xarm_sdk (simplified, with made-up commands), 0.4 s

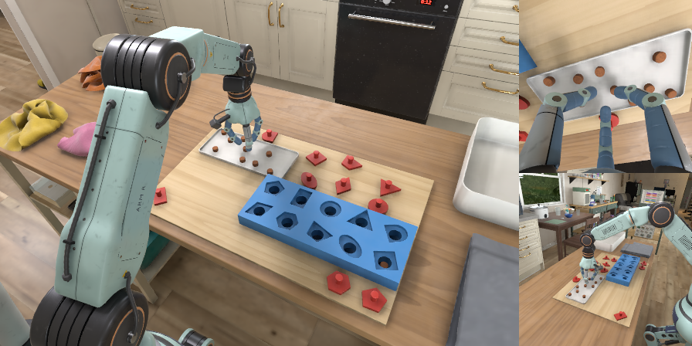R 550 117 861, 0 -1 -100, 73 69 -1, 30, tips 0 -23 147, 20 12 146, -19 11 146. Base. Camera -78 -353 1526, 57 40 -71, 50 -86 -8
arm.set_servo_cartesian([549.9, 116.6, 861.3, -179.5, 0.2, 133.5])
arm.set_gripper_position(179)
arm.move_thumb(0.0, -23.1, 146.6)
arm.move_index(20.0, 11.7, 146.4)
arm.move_middle(-19.5, 11.5, 146.4)
base.move(0.0, 0.0, 0.0)

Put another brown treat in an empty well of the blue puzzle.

arm.set_servo_cartesian([553.7, 125.1, 857.3, -179.9, -0.1, 134.1])
arm.set_gripper_position(177)
arm.move_thumb(0.0, -23.1, 146.5)
arm.move_index(19.4, 11.2, 146.4)
arm.move_middle(-19.4, 11.3, 146.4)
base.move(-0.1, -0.1, 0.0)
